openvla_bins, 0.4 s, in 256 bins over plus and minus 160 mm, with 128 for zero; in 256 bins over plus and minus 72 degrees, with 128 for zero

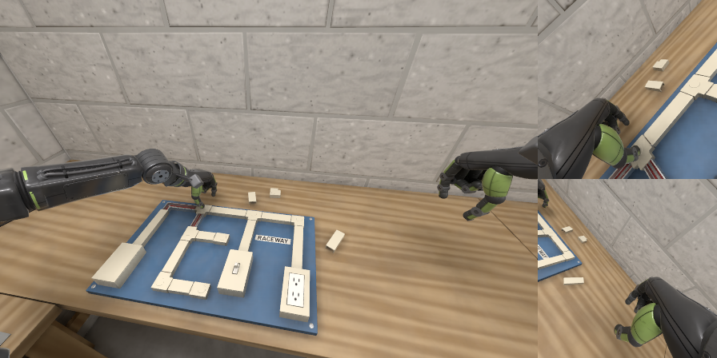R 353 44 386, 1 80 60, -14 -60 79, 25, tips 15 19 125, 15 75 125, 6 43 74, -10 40 66, -21 39 59. L -198 64 664, 4 77 64, -44 59 -68, 26, tips 15 -19 124, 15 -75 125, 6 -43 73, -10 -41 64, -21 -39 58. Base. Camera 498, 0 -80 -60

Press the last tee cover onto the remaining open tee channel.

128 129 126 128 128 128 66 128 128 128 128 128 128 128 128 128 128 128 128 128 128 128 129 140 135 128 128 128 69 128 128 128 128 128 128 128 128 129 128 129 129 128 128 129 128 128 128
